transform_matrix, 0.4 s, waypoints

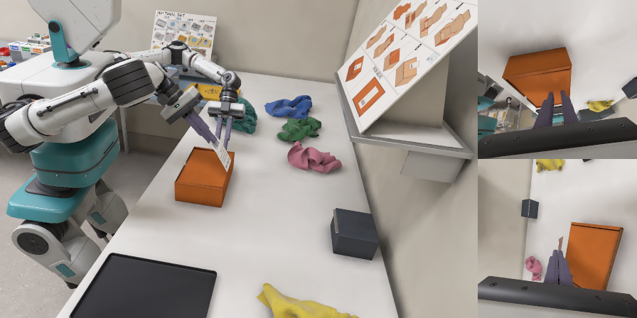R 468 19 198, 68 -6 -73, -73 7 -68, 0. L 492 110 118, -4 -69 -72, 100 -9 3, 18. Base. Camera 568 -882 695, -1 85 -53, 100 6 8
right matrix: -0.095 -0.726 0.681 0.468 -0.995 0.070 -0.065 0.019 -0.001 -0.684 -0.729 0.198; gripper: 0.000
left matrix: 0.088 0.995 -0.042 0.492 0.714 -0.092 -0.694 0.110 -0.694 0.030 -0.719 0.118; gripper: 0.018
base: 0.000 0.000 0.000

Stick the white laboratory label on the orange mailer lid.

right matrix: -0.096 -0.732 0.675 0.447 -0.995 0.071 -0.065 0.027 -0.001 -0.678 -0.735 0.196
left matrix: 0.088 0.995 -0.048 0.491 0.713 -0.096 -0.695 0.110 -0.696 0.027 -0.718 0.117
